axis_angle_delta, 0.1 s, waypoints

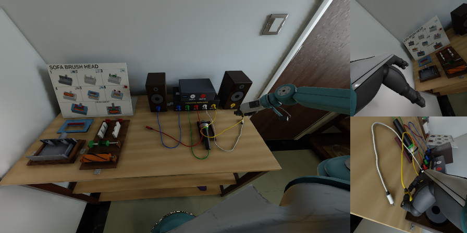R 434 -557 54, 29 -28 -91, 51 85 -10, 3, tips 19 33 106, 18 59 108, 6 44 63. L 418 379 418, 0 0 -100, -100 0 0, 96, tips 15 12 123, 21 -106 124, 4 -106 125. Base. Head -23 47. Camera 161 -31 531, 63 -27 -73, -39 -92 0

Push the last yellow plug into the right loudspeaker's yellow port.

right position: 2.9 -0.4 -1.6; rotation: 0.26 -0.31 0.91 12.8; gripper: 0.0; thumb: 0.1 1.0 -0.6; index: 0.3 -1.1 -0.6; middle: 0.0 0.0 0.0
left position: 0.0 -0.1 0.0; rotation: 0.11 0.96 0.27 0.2
base: 0.0 0.0 0.0
head: 0.2 0.0
